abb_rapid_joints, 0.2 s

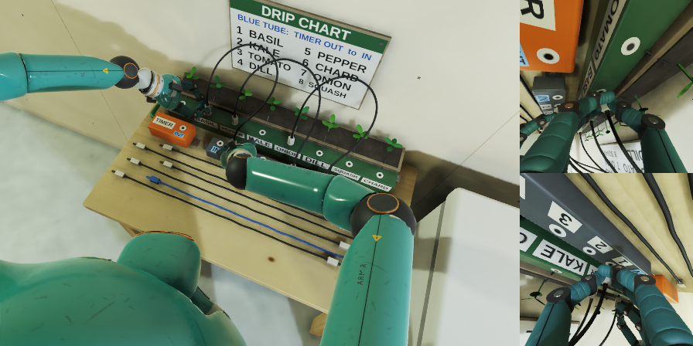R joints 79 22 -95 83 23 -45 -29, 542 87 780, 61 36 -70, -69 67 -25, 0, tips 0 -10 145, 12 -3 142, -12 12 147. L joints 72 58 -88 72 -48 23 10, 612 218 808, 44 -54 -72, 90 33 30, 0, tips 0 10 145, 12 3 143, -12 -13 146. Torso joints 480. Base. Camera 91 -140 1567, 45 15 -88, 38 -92 3
T_ROB_R: MoveAbsJ [78.9,22.4,-94.7,83.0,22.8,-45.2,-28.7], vmax, fine, tool0;
T_ROB_R: g_MoveTo 0.0;
T_ROB_R: Set_thumb [0.0,-10.0,144.8];
T_ROB_R: Set_index [11.5,-3.2,141.7];
T_ROB_R: Set_middle [-11.5,12.2,146.6];
T_ROB_L: MoveAbsJ [71.6,58.3,-88.4,72.1,-47.6,23.0,9.9], vmax, fine, tool0;
T_ROB_L: g_MoveTo 0.0;
T_ROB_L: Set_thumb [0.0,9.6,145.3];
T_ROB_L: Set_index [11.5,3.0,142.9];
T_ROB_L: Set_middle [-11.5,-12.8,146.1];
Set_torso [480.5];
Set_base [0.0,0.0,0.0];

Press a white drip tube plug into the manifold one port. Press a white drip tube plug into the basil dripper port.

T_ROB_R: MoveAbsJ [79.0,22.3,-94.7,82.7,23.0,-45.1,-28.9], vmax, fine, tool0;
T_ROB_R: Set_thumb [0.0,12.0,132.8];
T_ROB_R: Set_index [11.5,-12.2,136.7];
T_ROB_R: Set_middle [-11.5,-13.7,132.6];
T_ROB_L: MoveAbsJ [71.8,58.2,-88.5,72.0,-47.7,23.1,9.9], vmax, fine, tool0;
T_ROB_L: Set_thumb [0.0,-13.4,132.3];
T_ROB_L: Set_index [11.5,13.0,135.9];
T_ROB_L: Set_middle [-11.5,12.2,133.1];
Set_base [0.1,0.0,0.0];
